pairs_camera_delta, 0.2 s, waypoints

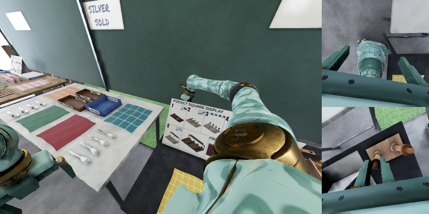R 161 -6 803, -19 70 69, 63 -45 63, 22. L -325 241 310, 0 82 57, 64 -44 63, 110. Base. Head -50 35. Camera 1408, 0 -82 -57

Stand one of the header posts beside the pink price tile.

R: position x=+0 y=-1 z=-1 rotation rx=+0.2 ry=+0.0 rz=+0.0 grip=+10 | L: position x=+0 y=+0 z=+0 | base forward=+0 left=+0 turn_left=+0.0 | head pan=+0.3 tilt=+0.1
